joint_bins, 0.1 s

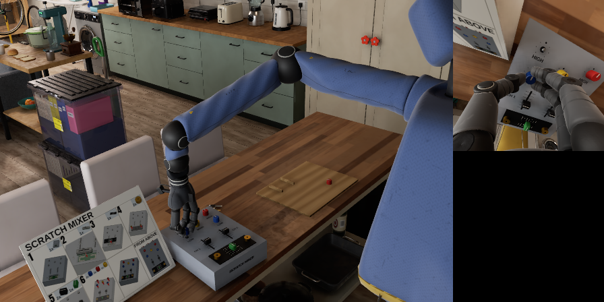R joints 98 0 -114 79 -70 11 -116, 794 167 119, 1 -2 -100, 28 -96 3, 8, tips 0 -16 176, 15 13 177, -15 16 178. Torso joints 877. Base. Camera -265 1044 1087, 62 -64 -45, -73 -68 -5

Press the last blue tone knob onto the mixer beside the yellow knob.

127 128 128 128 128 128 128 0 128 128 128 128 128 128 128 128 128 128 128 128 128
